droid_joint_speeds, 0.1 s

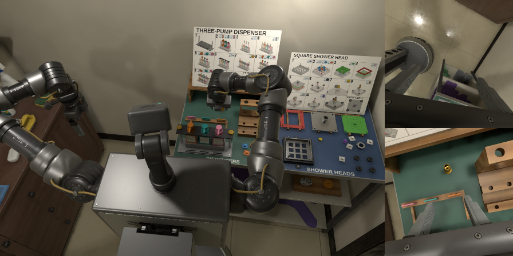R joints 105 12 -121 91 -58 -8 -9, 633 -126 997, 37 -2 -93, -4 -100 0, 58. L joints 149 60 -132 128 -84 27 -113, 380 420 1166, 0 0 -100, 99 16 0, 110. Torso joints 799. Base. Camera -260 -150 2057, 58 11 -81, 11 -99 -6

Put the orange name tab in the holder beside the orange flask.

[-0.32, -0.04, -0.32, -0.03, 0.46, -0.61, -0.02, 0.48, 0.02, 0.00, 0.00, -0.01, -0.01, 0.02, -0.01, 0.00, -0.008, 0.000, 0.000, 0.00]
